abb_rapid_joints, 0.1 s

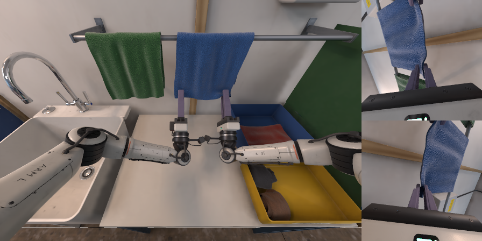R joints 69 35 -118 92 -62 -96 41, 608 -193 1066, 83 0 56, -56 0 83, 13. L joints 67 6 -115 78 -53 -100 29, 596 -2 1072, 83 -1 56, 56 0 -83, 16. Torso joints 387. Base. Head 0 45. Camera 151 0 1358, 71 0 -71, 0 -100 0
T_ROB_R: MoveAbsJ [69.3,35.3,-117.5,92.4,-61.8,-95.8,41.2], vmax, fine, tool0;
T_ROB_R: g_MoveTo 13.2;
T_ROB_L: MoveAbsJ [66.9,5.6,-114.7,78.2,-53.1,-100.4,28.5], vmax, fine, tool0;
T_ROB_L: g_MoveTo 15.8;
Set_torso [386.7];
Set_base [0.0,0.0,0.0];
Set_head [0.0,45.1];

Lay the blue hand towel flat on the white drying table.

T_ROB_R: MoveAbsJ [69.2,35.3,-117.6,92.4,-61.9,-95.9,41.2], vmax, fine, tool0;
T_ROB_R: g_MoveTo 8.2;
T_ROB_L: MoveAbsJ [66.9,5.7,-114.8,78.4,-53.2,-100.6,28.4], vmax, fine, tool0;
T_ROB_L: g_MoveTo 9.8;
Set_base [0.0,-0.1,0.0];
Set_head [0.1,45.1];
